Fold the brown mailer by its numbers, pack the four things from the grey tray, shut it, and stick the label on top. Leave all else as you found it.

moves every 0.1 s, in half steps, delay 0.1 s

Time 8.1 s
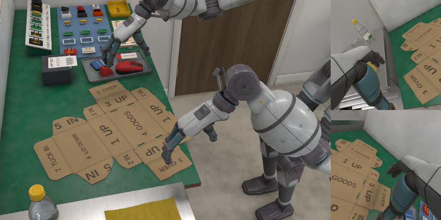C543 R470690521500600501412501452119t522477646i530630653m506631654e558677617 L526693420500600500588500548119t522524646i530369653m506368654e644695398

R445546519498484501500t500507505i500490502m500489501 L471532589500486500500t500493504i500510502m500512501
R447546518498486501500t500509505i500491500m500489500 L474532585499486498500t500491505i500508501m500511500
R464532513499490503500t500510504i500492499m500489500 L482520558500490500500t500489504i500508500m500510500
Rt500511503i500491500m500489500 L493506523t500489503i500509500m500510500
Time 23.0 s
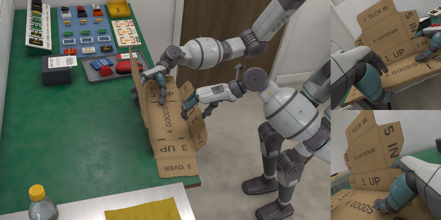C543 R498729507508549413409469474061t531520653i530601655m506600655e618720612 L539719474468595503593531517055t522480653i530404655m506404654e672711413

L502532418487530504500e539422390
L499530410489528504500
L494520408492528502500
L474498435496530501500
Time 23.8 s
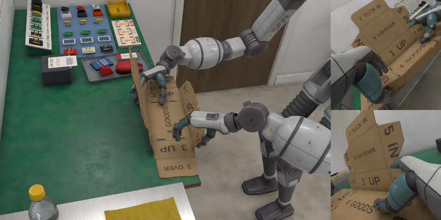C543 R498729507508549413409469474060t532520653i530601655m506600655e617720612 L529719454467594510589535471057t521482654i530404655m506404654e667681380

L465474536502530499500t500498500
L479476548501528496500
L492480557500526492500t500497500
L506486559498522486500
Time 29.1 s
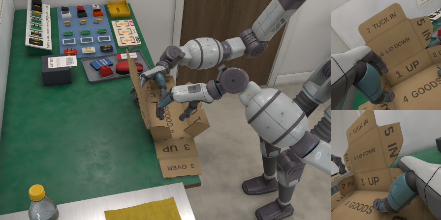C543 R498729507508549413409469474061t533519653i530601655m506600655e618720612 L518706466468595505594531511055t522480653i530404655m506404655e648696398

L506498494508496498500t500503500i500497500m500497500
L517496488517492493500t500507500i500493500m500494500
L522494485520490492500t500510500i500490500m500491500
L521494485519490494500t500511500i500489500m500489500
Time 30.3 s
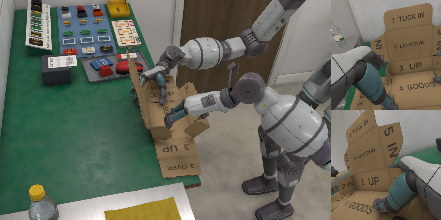C543 R498729507508549413409469474061t533519653i530601655m506600655e618720612 L532704458476589539592508539119t521513652i530370653m506370654e665696394

L529528493526492504500t500512494i500486493m500489494
L524536497523494507500t500512493i500488493m500489493
L518542503518496511500t499511493i500491493m500489492
L514546506517496514500t497511494i500488490m500489492
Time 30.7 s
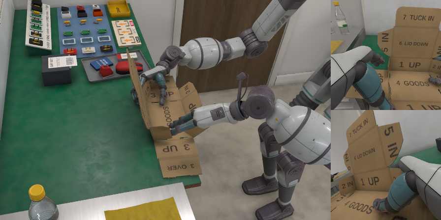C543 R498729507508549413409469474061t533519653i530601655m506600655e618720612 L537710458470579553590505544119t521528644i530359648m506356646e680699396

L515546508517498514500t499511490i500489490m500489491
L515546508515498514500t501510491i500486488m500489490
L514546506515498514500t502508491i500489489m500490491
L515546508515498516500t501506494m500494494
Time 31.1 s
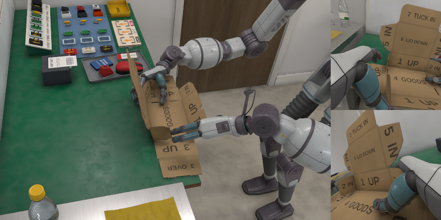C543 R498729507508549413409469474061t533519653i530601655m506600655e618720612 L540718460462570560588508546119t521540634i530346636m506344636e693703403

L513548507516498518500
L505550509519500519500t500502498
L479536506521504521500
L453518502521506521500
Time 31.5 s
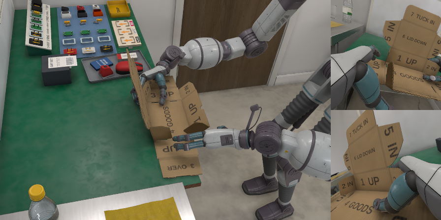C543 R498729507508549413409469474061t533519653i530601655m506600655e618720612 L540728463452554570587515547119t521545630i530340630m506340631e699704406

L441502497518506511500
L443492497513506496500
L446482496509508482500e418456437
L448480495507512475500e409442428
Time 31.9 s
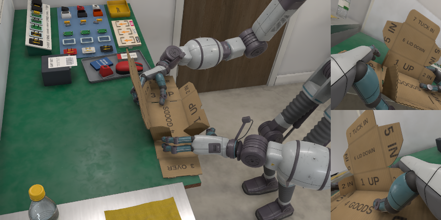C543 R498729507508549413409469474061t533519653i530600655m506600655e618720612 L529727463455545577588512545119t521545630i530340630m506340631e683698396

L455486495505518475500e406430426
L463498501505524482500e408426434
L470502505504526486500e418436452
L481506514501528491500e435466480
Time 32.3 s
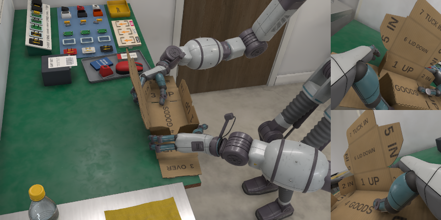C543 R498729507508549413409469474061t533519653i530600655m506600655e618720612 L521725464476547585595495529119t520545629i530340630m506340631e664684383

L491502519501526497500t502499501e463496501
L502494512500514506500e494506506
L508490504497502511500e513504502
L506492500499498509500e512502498
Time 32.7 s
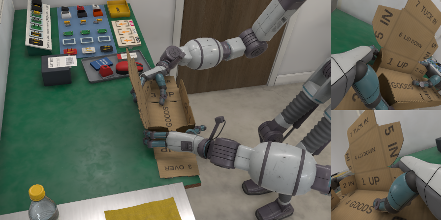C543 R498729507508549413409469474061t533519653i530600655m506600655e618720612 L521724466485547587598497518119t521545629i529340629m506340631e661684383

Lt502499501i501501501
L499500503i501501502
Li501502502
L499502503t500499501i501501501m500503503
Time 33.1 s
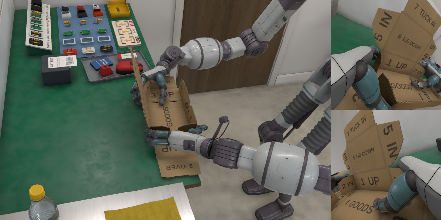C543 R498729507508549413409469474060t533520653i530600655m506600655e618720612 L521724466483546587598500519119t522545630i529339630m506340631e662684383

Lt500499500m500505505
hold
Lm500505505
Lm500505505
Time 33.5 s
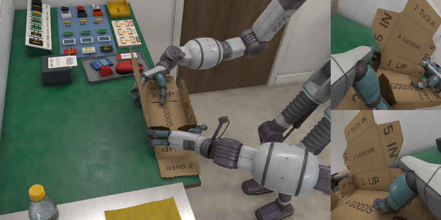C543 R498729507508549413409469474060t533520653i530600655m506600655e618720612 L521724466483546587598500519119t521545630i529339630m506344636e662684383

Lm500505505
Lt501496503i501505503m500501499
Lt501490507i500509505m500503499
Lt501485511i500512507m500505500
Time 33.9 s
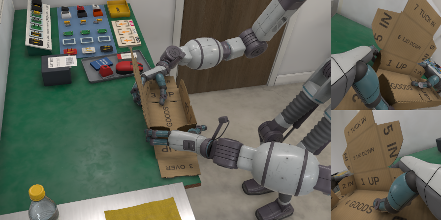C543 R498729507508549413409469474060t533520653i530600655m506600655e618720612 L521724466483546587598500519119t520542631i529341631m505347638e662684383

Rt488492501i500505500m500505500 Lm500505501
Rt490496501i499500500m500499500 L499504504t501488507i501510506m501507503
Rt488492501i500503500m500502500 L499508504t502490506i501508506m501507504
Rt485488500i500503500m500502500 L497512505t501490506m500507504
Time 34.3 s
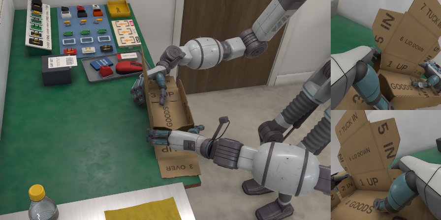C543 R498729507508549413409469473062t533520653i530602655m506602655e618720612 L521724465483546587598500519119t520535637i529349636m506351639e662684383

Rt483486499 Li500505504m500507504
Rt481485499i500502500 L497510505t499490505i500505503m499508504
Rt479484498 Lm499508504
Rt478483498 Lm499509503
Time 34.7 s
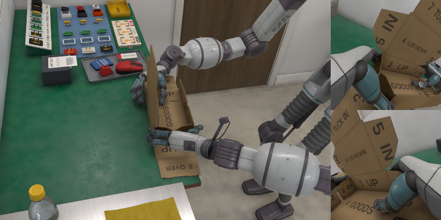C543 R498728507508549413409469474066t531519653i530605655m506604655e617720612 L521724465483547587598500519119t522532640i530353639m506353642e662684383

R501514502t476481497 Lm500509503
R501506504t475480497 Lt498492504i500505503m500510504
R501496504t474481496 Lt499492504i500508505m500510505
R502490506t474482496 Lt499491505i499509506
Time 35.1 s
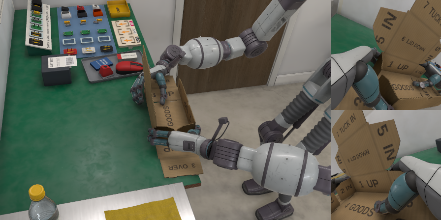C543 R498727507508549413408469474071t526513653i530605655m506604655e617720612 L521725466483547587598500519119t521525644i530355641m506359645e662684383

R500488508t477485495 Lt499489504i499508505m499509504
R500486506 L500504500499500498500t500488504i499507504m499509504
R497486505501496504500t486491496 L503506501499498498500t500488503i500506503m499510504
R494496500501490504500t491496498 L508506504499494498500t500488503i500507503m499511504
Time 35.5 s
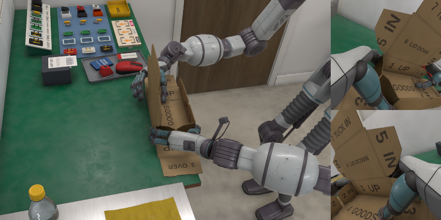C543 R498722508508550413409469474083t509502651i530605655m506604655e616719614 L521725466482547586598501520119t521522646i529361645m507361648e662684383

R492502496501486502500t496501499 L514506506499490496500t500488504i500507504m499512504
R491504492501484502500t500505500 L519506507501486496500t500487504m499513503
R492506494501488502500t504508501 L516506505501488497500t500488504e527510506
R495504497501494502500t506509501 L509506503501494497500e513504502
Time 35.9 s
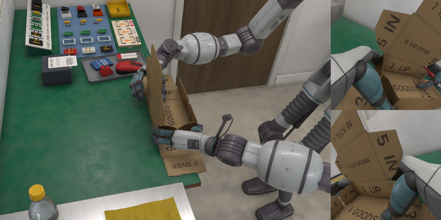C543 R497722507516550415412468465081t507504650i530605655m506604655e610717613 L524725467474547584596501529119t521522646i530360646m507362650e667685383

Rt511507502
Rt511504502 L502506499
hold
Rt504501501
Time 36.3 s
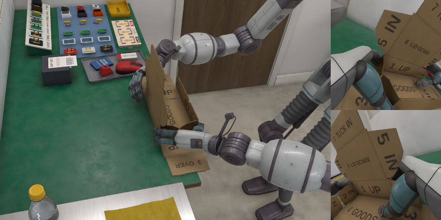C543 R497722507517550415413468464074t518510653i530605655m506604655e610717613 L524725467474547584596501529119t521522647i530360647m507362650e667685383

hold
R502500499
Rt501500500
hold
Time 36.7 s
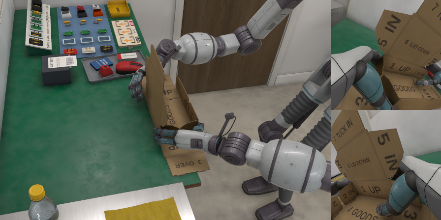C543 R497722507517550415413468464073t521511653i530605655m506604655e610717613 L524725467474547584596501529119t522522647i530361646m507362650e667685383

Lt500488503i500507502m498513503
hold
R501502502t500501500i500499500m500499500
R510506514502510499500t500505500i500496500m500495500
R520510530505524496500i500495500
R508492533511524488500t500505500i500495500m500495500
R482464522519516481500t500504500i500495500m500495500
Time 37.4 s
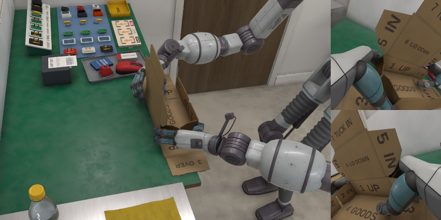C543 R499723511509552415408471473065t521515653i530601655m506600655e617717619 L524725467474547584596501529119t522521647i530361646m507362650e667685383

R464448518526510475500t500504500i500496500
R461444516527510473500t500501500i500499500m500499500
R466424513521508479500t500510499i500493499m500496499
R475402506513506488500t500501500i500499500m500500499
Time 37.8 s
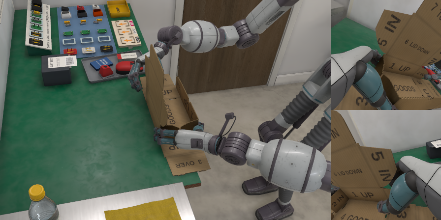C543 R492712515512564424403492478058t522518653i530597655m506596655e603711621 L524725467474547584596501529119t523521647i530361646m507362650e667685383

R472398496509502495500
R462406487t500497500m500501500 Lt497489503m499514503
R432436477t500499500
R408472472
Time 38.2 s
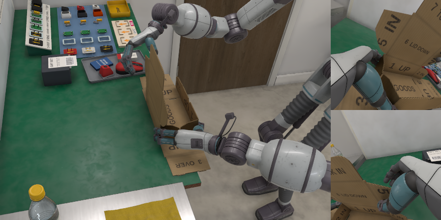C543 R482690513513567427402497479057t521519653i530596655m506596654e587704618 L524724467473547584596501529119t523522647i530361646m507362650e667685383

R458514494
R540546529
R584566549501500502500t500504500
R580566551505498503500t500504500 Lt494489503
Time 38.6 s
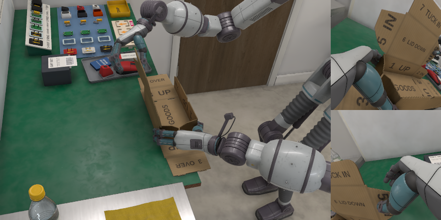C543 R485697517513568428402497479056t522519653i530596655m506596654e592705621 L524725467473547584595501530119t522522647i531361646m507362651e668686383

R554580540511494503500t500502500e562512544
R527592534518490505500t499500500e537502532
R521586527523486512500t500499500
R527564525524486518500
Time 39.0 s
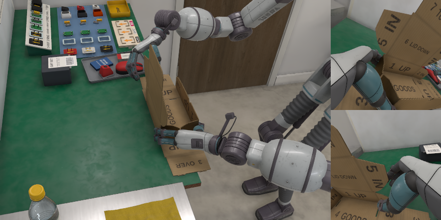C543 R493713524514575435404495473054t521521653i530596655m506595654e602707629 L524725467473547584595501530119t521522647i531361646m507362651e667685383

R537536518522488523500t500499500
R543512510516488526500
R540504502513484527500
R535506500509482529500
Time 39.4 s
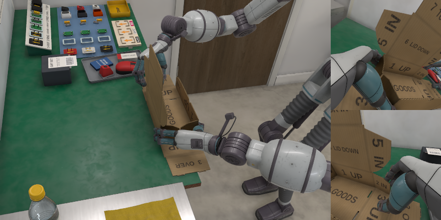C543 R500720528505585448409483463055t521520653i530596655m506595654e608705637 L524725467473547584596501530119t521522647i530361646m507362651e667685383

R530506497506478527500
R528506496504476526500
R520506492504476526500i500498500
R515506487505474524500i501497499 Lt499488503i500505502m498513502
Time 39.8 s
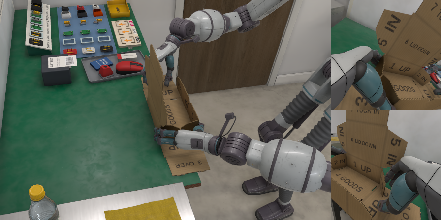C543 R507721527494588453424466445056t521520653i529597655m506595654e611702643 L524725467474547584596501529119t521522647i530362646m507362651e667684382

R512504484507474523500
R511502480509474522500i501498500
R511500467515474521500
R510498457518476517500
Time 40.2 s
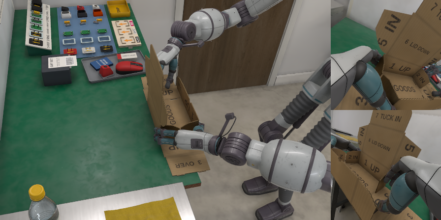C543 R508721523486590459442459430054t521520653i528592654m506595654e606697646 L524724467474547584596501529119t520522646i530361646m507362651e667684382

R512486492509494508500 Lt501489503i500505502
R510464551497516497500i501502500
R511438557494528495500i501502500
R513418521502532499500i500501500e535532479
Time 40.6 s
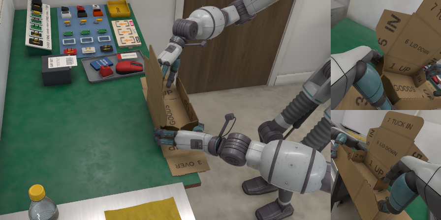C543 R511714528482591462438459433055t521520653i531595654m506595654e610696650 L524725467474547584596501529119t522522647i530361646m507362651e667685383

R532426496509534503500
R556446491513534509500
R564494497512528511500
R557546501507520510500
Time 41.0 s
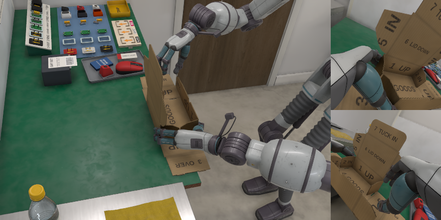C543 R520704528470592473426460446055t521520653i530595654m506595654e621707640 L524725467474547584596501529119t522522647i531361646m507362651e667685383

R517562493502502508500
R469548480500484506500
R447524470499472504500
R453510464498468501500
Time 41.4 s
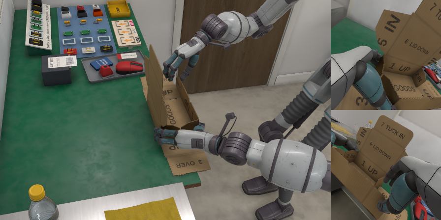C543 R518714524468590472433457439056t521519653i530595654m506595654e621706642 L524725467473547584596501530119t523522647i530361646m507362651e667685383

R467502460499466498500
R476502457501464497500
R484502455505464494500t501502500 Lt497488503i500505502
R491502450508466493500
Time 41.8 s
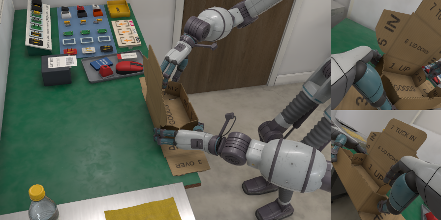C543 R513714517476591467447459426056t521519653i530595654m506595654e601695646 L524725467473547584595501530119t523521647i530361646m507362651e667685383

R501504443514468491500
R512506436516470491500t501504500
R508494470505480494500
R500482519492492500500t506513500
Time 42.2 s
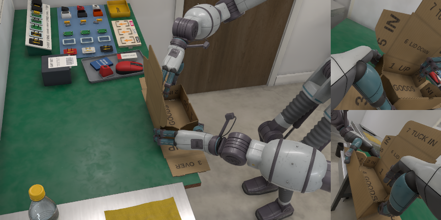C543 R514714506488595472465469412059t519516653i530595654m506595654e586690640 L524725466473547584595501530119t521521647i530360646m507361650e668685383

R492472555485500505500t504509500
R490470557483500505500t502503500
R492480536488500502500t500498500
hold
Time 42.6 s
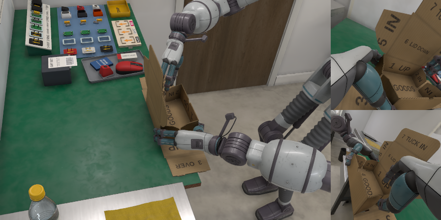C543 R513709516485592463466460415051t523524653i530595654m506595654e591685651 L524725467473547584595501530119t521521647i530360646m507361650e667685383

Rt499497500
hold
R501502504
R509510535496498501500
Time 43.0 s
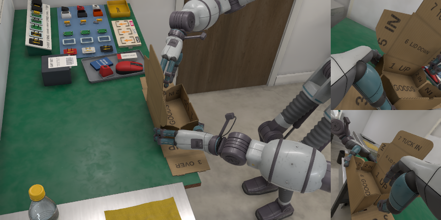C543 R513709516485591462466460415055t522521653i530595654m506595654e591684651 L524725467473547584596501530119t521521647i530360646m507362650e667685383

R519520574492494502500
R524524599489494504500
R526526603489494504500
R525528601489494504500
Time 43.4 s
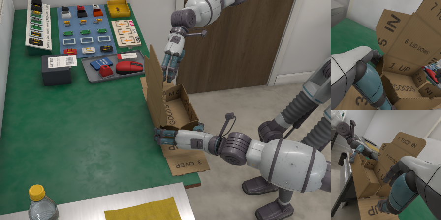C543 R517712532484589456470454417055t522520653i530595654m506595654e603674667 L524725467474547584596501529119t521521647i530360646m507361650e667685383

R522528598489492504500
R512538595484490503500e586530513
R497554593478486505500e583570478
R483566589474484504500 Lt500489503i499505502
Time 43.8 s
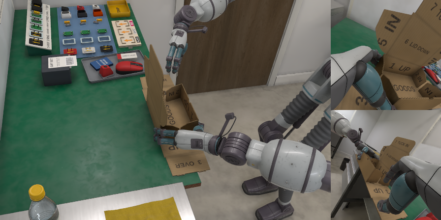C543 R521719552485583446477444420055t522520653i530595654m506595654e621679671 L524725467474547584596501529119t521521647i530360646m507361650e667685383

R472570584472482504500
R469582570472482504500
R474592552476484505500e476566428
R486598515484486503500e467552433
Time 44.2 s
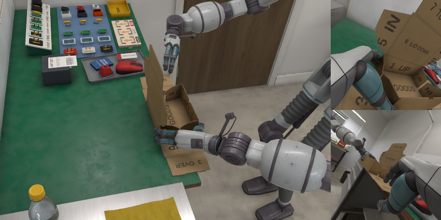C543 R515737570490568427491427433055t522520653i530595654m506595654e623696656 L524725467474547584596501529119t522521647i530360646m507362650e667685383

R495598478490490501500e469546434
R506584446
R516562428
R513504446
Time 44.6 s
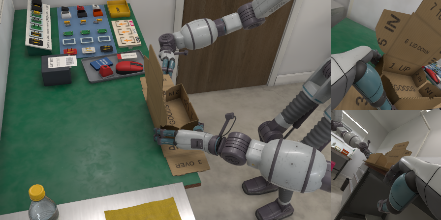C543 R517754561493564423494423437055t522520653i530595654m506595654e619705644 L524725467473547584596501529119t522521647i530360646m507362650e667685383

R506440479
R500406500504498499500e500464548
R501406496506494498500e488460548
R500410485508492500500m500501501e479460540 Lt498489503i500505502
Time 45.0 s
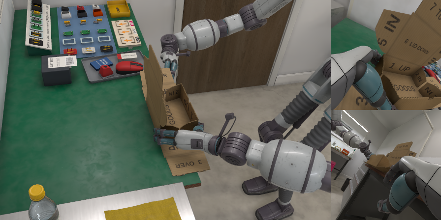C543 R517741558494566425494425435055t522520653i530595654m506595654e619699651 L524725467473547584596501529119t522521647i529360646m507362650e667685383

R501416475511490501500e471460534
R501418464513488500500e460460527
R501424456515488500500m500501500e452460521
R499428448517486501500 Lt496488503i501505502
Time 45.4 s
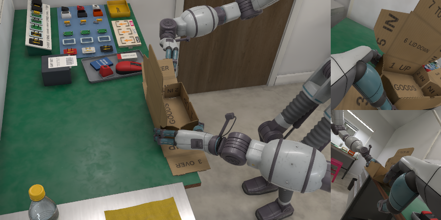C543 R518723552499572431499431428055t522520653i530595654m506596655e611690657 L524725467473547584596501530119t523521647i529360646m507362650e667685383

R498430440519486500500
R493442431521486502500
R488454422523484501500
R487464416524484503500
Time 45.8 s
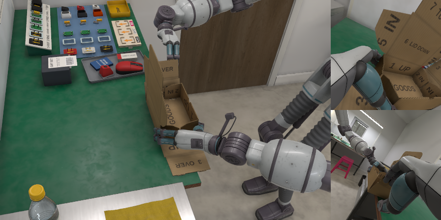C543 R517710539505582444508443418055t522520653i530595654m506596655e595684654 L524725467473547584596501530119t521521647i530360646m507362650e667685383

R484468415525484505500
R487476418526488504500m500502500e413480443
R489486424529492506500e422478444
R494508433527494506500i499504501e439486445
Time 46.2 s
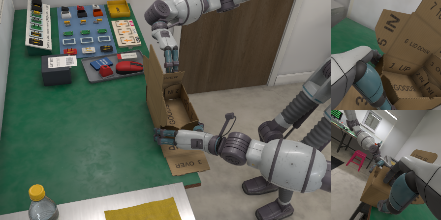C543 R514704522508592461518461410054t522520653i530593654m506596654e576680642 L524725467473547584596501530119t521521647i530360646m507362650e667685383

R497528442523496506500e457496450
R499530463514500504500i499505501m500501500e475502468
R500514485m500499500
R500504500i500502500
